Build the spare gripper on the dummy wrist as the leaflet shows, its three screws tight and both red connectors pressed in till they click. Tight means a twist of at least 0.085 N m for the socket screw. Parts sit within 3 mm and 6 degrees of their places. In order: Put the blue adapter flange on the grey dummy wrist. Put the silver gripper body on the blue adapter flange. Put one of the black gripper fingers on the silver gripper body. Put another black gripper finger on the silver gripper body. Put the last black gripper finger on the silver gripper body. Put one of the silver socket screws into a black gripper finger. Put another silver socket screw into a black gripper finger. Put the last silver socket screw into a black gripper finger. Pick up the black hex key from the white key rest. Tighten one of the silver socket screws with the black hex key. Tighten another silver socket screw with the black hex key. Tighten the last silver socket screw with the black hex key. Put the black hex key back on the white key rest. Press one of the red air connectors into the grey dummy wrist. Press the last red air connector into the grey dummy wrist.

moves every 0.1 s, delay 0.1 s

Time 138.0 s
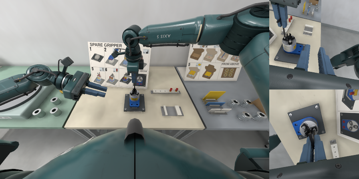C548 R497584342502600499504501600004e564517313 L467572314592539500500500400020e367551259 E500548

R500496500500483500500
R501498499500462500500
R501500498500446500500
R501501498500440500500
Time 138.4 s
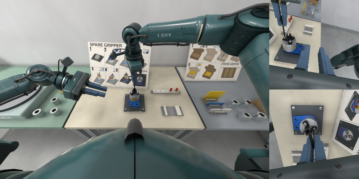C548 R497583341502600500466501594004e565517313 L467572314592539500500500400020e367551259 E500548

R501501499500440500500
R501500500500439500500
R502500500500439500500
R502500500500439500500
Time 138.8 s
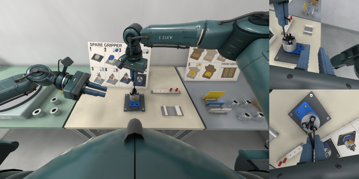C548 R497583341501600500406501534004e566521313 L467572314592539500500500400020e367551259 E500548

R502500500500439500500
R501500500500440500500
R502500500500440500500
R502500501500439500500
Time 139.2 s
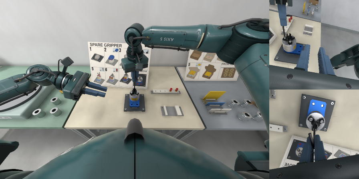C548 R498583341500600501414501450004e568524314 L467572314592539500500500400020e367551259 E500548

R501500501500439500500e502503500
R500500502500439500500
R500500502500439500500
R500500502500439500500
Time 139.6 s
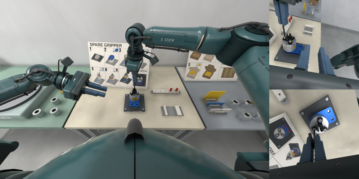C548 R498583342500600500484500401004e569526314 L467572314592539500500500400020e367551259 E500548

R500500501500439500500
R500500501500438500500
R499500501500439500500
R499501501500439500500
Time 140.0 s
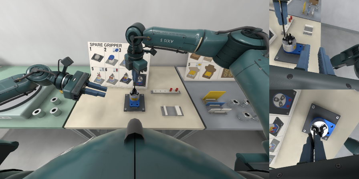C548 R498583342500600499566500425004e569528314 L467572314592539500500500400020e367551259 E500548

R498500501500439500500
R498500501500440500500
R499500500500439499500
R499500499500439499500
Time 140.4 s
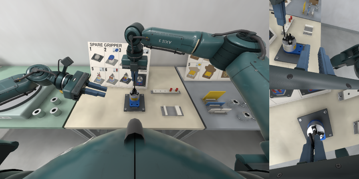C548 R498583343500600499600500503004e567530315 L467572314592539500500500400020e367551259 E500548

R499500499500452500500
R499501500500476500500
R500503500
R500504500500501500500
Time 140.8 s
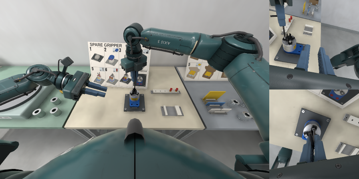C548 R497583342501600499584499555004e567531315 L467572314592539500500500400020e367551259 E500548

R500503500500504500500
R501502500500507500500e500497500
R501502500500519500500
R502501501500540500500
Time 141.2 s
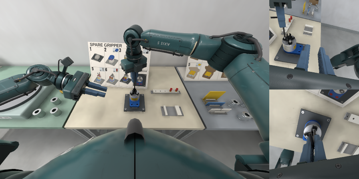C548 R497584342501600499588500548004e567532315 L467572314592539500500500400020e367551259 E500548

R502500501500555500500
R502500500500560500500
R502500500500561500500
R502500499500561500500
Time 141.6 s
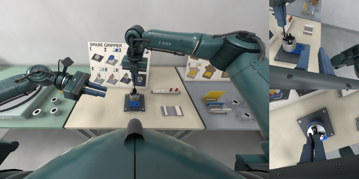C548 R498585342500600499596500473004e568531315 L467572314592539500500500400020e367551259 E500548

R501500499500561500500
R501500499500561499500e500493499
R501500499499561500500
R501500499500561500500
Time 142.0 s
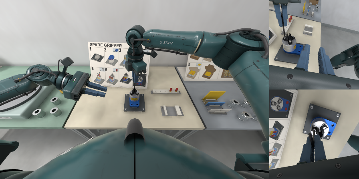C548 R498584342500600499540499408004e569529315 L467572314592539500500500400020e367551259 E500548

R500500498500561500500
R500500498500561499500
R499500499500560499500
R499500499500561500500
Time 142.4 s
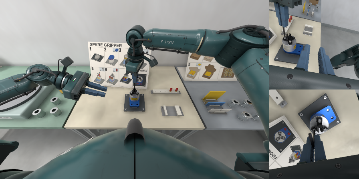C548 R498584341500600500455500411004e569527314 L467572314592539500500500400020e367551259 E500548

R499500499500561500500e498491499
R499500499500561500500
R498500499500561500500
R498500500501561500500
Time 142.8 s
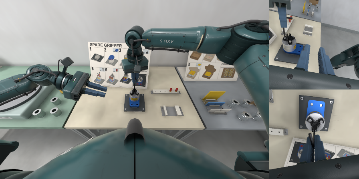C548 R498585341500600501403500477004e568525314 L467572314592539500500500400020e367551259 E500548

R498500500500562500500
R498500501500561500500
R498500501500561500500
R498500501500561500500
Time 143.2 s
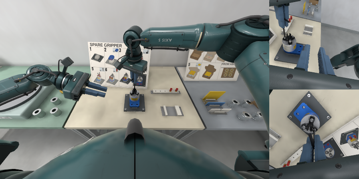C548 R497585341502600501421501561004e567522314 L467572314592539500500500400020e367551259 E500548

R499500502500561500500
R499500502500561500500e496490498
R499500501500548501500
R500500500501525500500
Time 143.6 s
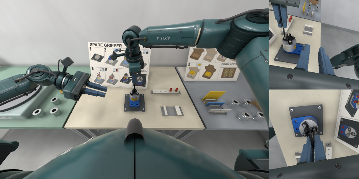C548 R497585342502600499495501600004e565520313 L467572314592539500500500400020e367551259 E500548

R500500500
hold
hold
R500499500500497500500
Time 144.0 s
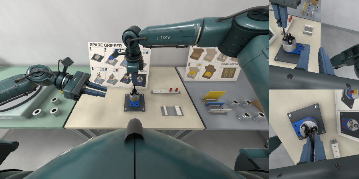C548 R497585342502600500507500600004e565518313 L467572314592539500500500400020e367551259 E500548

R500497500500494500500
R500496500500494500500
R500495500500491500500
R500497499500473500500
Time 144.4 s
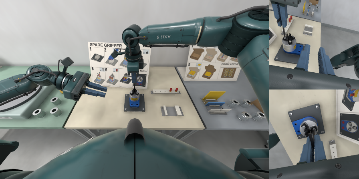C548 R497584342502600500500500600004e565518313 L467572314592539500500500400020e367551259 E500548

R500499499500452500500
R501501498499442500500
R501500499500440500500
R501500499500440500500
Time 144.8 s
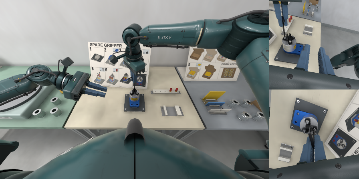C548 R497583341502600500437501578004e566520313 L467572314592539500500500400020e367551259 E500548

R502500500500439500500
R502500500500439500500
R502500500500439500500
R502500500500439500500
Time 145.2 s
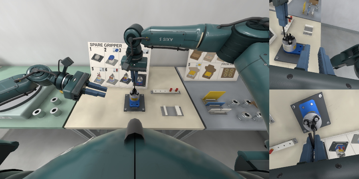C548 R498583341501600501400501501004e567523314 L467572314592539500500500400020e367551259 E500548

R502500500500440500500
R501500501500440500500
R501500501500439500500
R501500501500439500500
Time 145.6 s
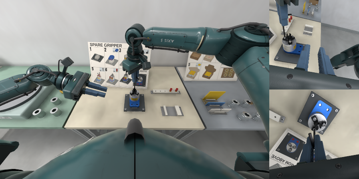C548 R498583341500600500435500424004e569526314 L467572314592539500500500400020e367551259 E500548

R501500502500439500500
R500500502500439500500e500502500
R499500502500439500500
R499500501500439500500
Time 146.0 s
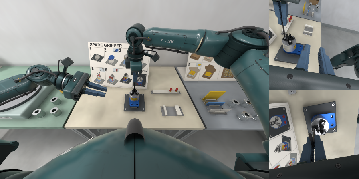C548 R498583342500600499517500401004e569528314 L467572314592539500500500400020e367551259 E500548

R500500501500438500500
R500501501500439500500
R499500501500439500500
R498500501500439500500
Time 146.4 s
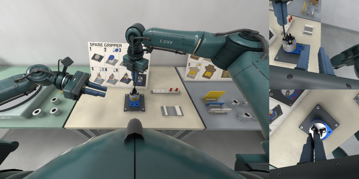C548 R498583342500600499587499450004e568530315 L467572314592539500500500400020e367551259 E500548

R498500500500439500500
R498500500500439500500
R498500499500443500500
R499501499500464499500
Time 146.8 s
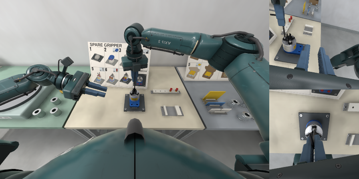C548 R497583342501600498594500535004e567531315 L467572314592539500500500400020e367551259 E500548

R500502500500485499500
R501503501500498500500
R501503500500503500500
R501503500500506500500
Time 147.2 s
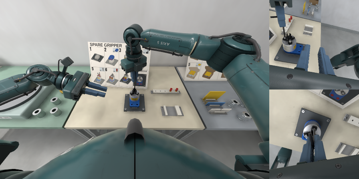C548 R497584342501600498584500554004e566532315 L467572314592539500500500400020e367551259 E500548

R501503500500511500500
R501503500500529500500
R502501500500548500500e500495500
R502500500500559499500
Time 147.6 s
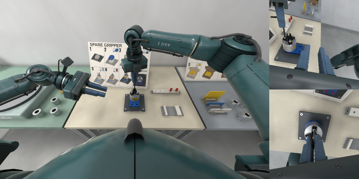C548 R497585342501600499596500527004e567533315 L467572314592539500500500400020e367551259 E500548

R502500500500561500500
R502500500500561500500
R502500499500562500500
R501500499500561500500
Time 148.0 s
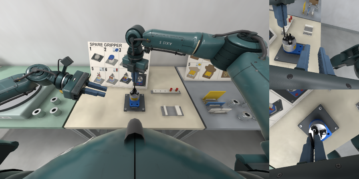C548 R498584342500600499582500443004e568530315 L467572314592539500500500400020e367551259 E500548

R501500499500561500500
R500500499500560500500
R500500499500561500500
R500500499500561500500e500492499
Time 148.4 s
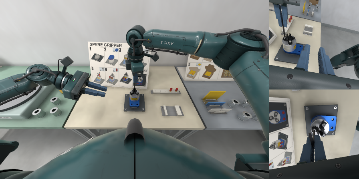C548 R498584342499600500509500400004e569529314 L467572314592539500500500400020e367551259 E500548

R499500498500561500500
R499500499500561500500
R499500499500561500500
R498500499500561500500
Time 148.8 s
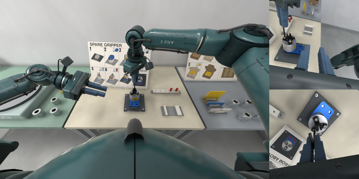C548 R498584341500600500429500430004e569527314 L467572314592539500500500400020e367551259 E500548

R498500499500561500500
R498500500500560500500
R498500500500561500500
R498500501500561500500
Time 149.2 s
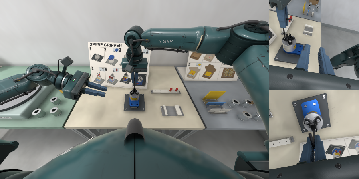C548 R498585341501600501401501510004e568525314 L467572314592539500500500400020e367551259 E500548

R498500501500561500500
R498500501500561500500e496491499
R499500501501561500500
R499500501501561500500
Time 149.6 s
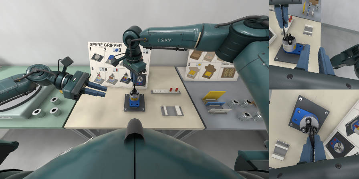C548 R497585341502600500445501583004e566523314 L467572314592539500500500400020e367551259 E500548

R499500502500557500500
R499500501500537501500
R500500500500514501500
R500500500
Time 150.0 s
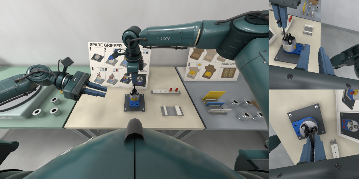C548 R497585342502600500507500600004e565520313 L467572314592539500500500400020e367551259 E500548

R500500500500500500500
hold
hold
R500498500500497500500
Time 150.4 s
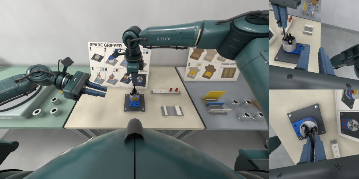C548 R497585342502600500507500600004e565520313 L467572314592539500500500400020e367551259 E500548

R499497500500495500500
R499495500500494500500
R500495500500491500500
R501498499500473500500
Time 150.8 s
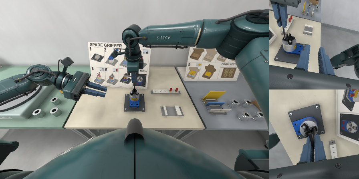C548 R497584342502600500500500600004e565520313 L467572314592539500500500400020e367551259 E500548

R501500499500452500500
R501500499500442500500
R501500499500440500500
R501500499500439500500
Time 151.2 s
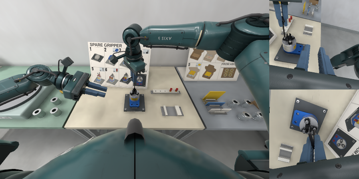C548 R497583341501600501438500578004e566522314 L467572314592539500500500400020e367551259 E500548

R501500499500439500500
R502500500500439500500
R502500500500439500500
R502500500500439500500
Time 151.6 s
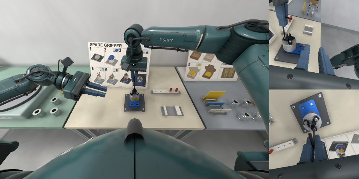C548 R498583341500600501400500502004e568525314 L467572314592539500500500400020e367551259 E500548

R502500500500439500500
R501500501500439500500
R501500501500439500500
R501500502500439500500e501502500
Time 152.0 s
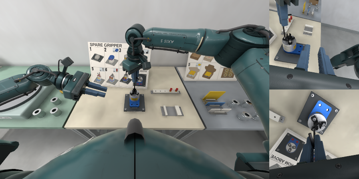C548 R498583341500600500435500424004e569527314 L467572314592539500500500400020e367551259 E500548

R501500502500438500500
R500500502500439500500
R500500501500439500500
R500501501500439500500
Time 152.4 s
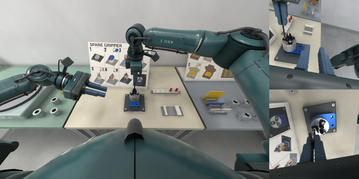C548 R498583342500600499517499402004e569529314 L467572314592539500500500400020e367551259 E500548

R499500501500439500500
R499500501500439500500
R499500501500439500500
R499500501500439500500
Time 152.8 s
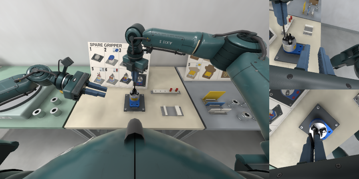C548 R498583342500600499587499451004e568531315 L467572314592539500500500400020e367551259 E500548

R498500500500439500500
R498500500500439500500
R498500499500443500500
R499501500500463500500
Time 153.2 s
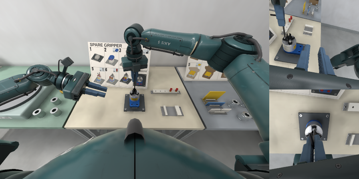C548 R497583342501600499594500535004e567532315 L467572314592539500500500400020e367551259 E500548

R500502500
R501503500
R500503500500502500500
R500503500500505500500
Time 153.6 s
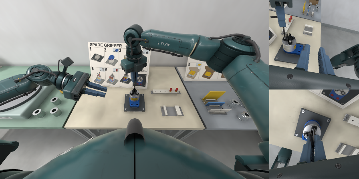C548 R497584342501600499584500554004e567533315 L467572314592539500500500400020e367551259 E500548

R501503500500511500500
R501502500500530500500
R502500500500549499500e502495499
R502500500500558499500
